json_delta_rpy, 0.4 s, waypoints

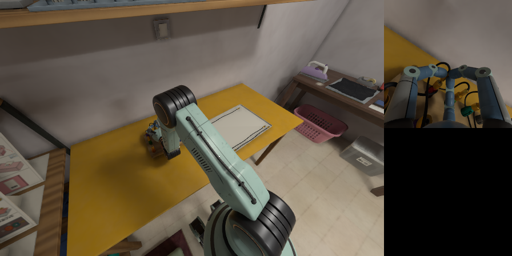R 637 58 112, 100 0 -8, 0 -100 10, 4, tips 0 -11 132, 7 6 132, -5 8 132. Base. Head -34 49. Camera 38 166 713, 55 -37 -75, -56 -83 0

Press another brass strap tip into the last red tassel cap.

{"arm": {"position": {"x": 1.2, "y": -0.8, "z": -6.3}, "rotation": {"roll": 1.2, "pitch": 0.1, "yaw": 0.0}, "grip": 0.00, "thumb": {"thumb_x": 0.0, "thumb_y": 10.7, "thumb_z": -6.8}, "index": {"index_x": -10.0, "index_y": -8.0, "index_z": -9.1}, "middle": {"middle_x": 9.5, "middle_y": -10.5, "middle_z": -10.6}}, "base": {"forward": -0.1, "left": 0.1, "turn_left": 0.0}, "head": {"pan": 1.0, "tilt": -0.1}}
